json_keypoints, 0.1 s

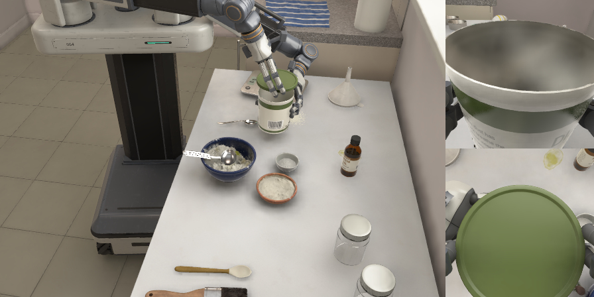R 362 484 212, 1 45 -89, 100 -3 0, 115, tips 0 -67 146, 12 65 147, -12 64 147. L 351 493 108, 83 -49 -26, -50 -87 1, 94, tips 0 57 146, 12 -55 147, -12 -54 147. Camera 1469 314 872, -77 1 -64, 2 100 -1
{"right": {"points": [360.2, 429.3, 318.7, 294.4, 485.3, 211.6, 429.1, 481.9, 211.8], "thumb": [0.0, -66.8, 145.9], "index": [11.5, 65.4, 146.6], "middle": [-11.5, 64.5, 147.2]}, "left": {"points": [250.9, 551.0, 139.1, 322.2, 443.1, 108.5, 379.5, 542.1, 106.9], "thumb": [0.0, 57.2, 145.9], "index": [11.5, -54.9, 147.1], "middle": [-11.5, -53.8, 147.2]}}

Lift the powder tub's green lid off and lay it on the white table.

{"right": {"points": [359.9, 429.0, 320.5, 301.4, 484.9, 213.4, 421.5, 481.8, 213.6], "thumb": [0.0, -50.3, 148.4], "index": [11.5, 52.1, 148.8], "middle": [-11.5, 52.2, 149.2]}, "left": {"points": [250.0, 553.0, 138.0, 326.1, 452.0, 107.9, 375.5, 538.9, 107.0], "thumb": [0.0, 42.8, 146.7], "index": [11.5, -42.7, 147.8], "middle": [-11.5, -42.6, 147.8]}}
